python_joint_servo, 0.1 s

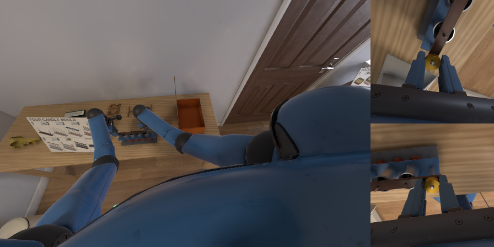R joints -31 33 59 0 -92 -138, 548 59 958, -1 -1 -100, -20 -98 1, 26. L joints 8 32 60 0 -92 80, 614 290 956, -1 0 -100, -100 4 1, 26. Torso joints 830. Base. Camera 91 -25 1739, 46 -18 -87, -37 -93 0
right.servo_j([-0.533, 0.568, 1.032, -0.004, -1.610, -2.403])
right.gripper.move(0.026)
left.servo_j([0.139, 0.557, 1.046, 0.003, -1.612, 1.388])
left.gripper.move(0.026)
torso.move(0.830)
base.move(0.000, 0.000, 0.000)

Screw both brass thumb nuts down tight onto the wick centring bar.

right.servo_j([-0.532, 0.570, 1.028, -0.002, -1.609, -2.203])
right.gripper.move(0.000)
left.servo_j([0.140, 0.556, 1.047, 0.007, -1.606, 1.230])
left.gripper.move(0.000)
